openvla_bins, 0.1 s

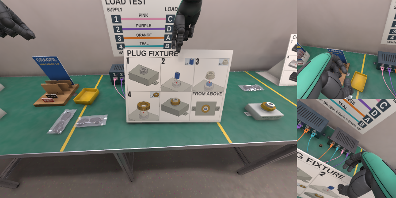R 108 -190 395, -1 90 44, 7 -44 89, 40, tips 15 19 125, 24 74 125, 6 75 125, -10 41 70, -21 39 59. L -336 -177 313, 33 49 81, 63 52 -57, 4, tips 18 -33 107, 18 -61 108, 6 -44 74, -10 -40 66, -22 -39 60. Base. Head 0 29. Camera 403, 0 -74 -68

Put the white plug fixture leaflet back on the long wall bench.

131 121 122 128 128 128 107 128 128 128 128 128 128 128 128 128 128 128 129 128 128 128 128 128 128 128 128 128 13 128 128 128 128 128 128 128 128 128 128 128 128 128 128 128 128 128 128 128 128
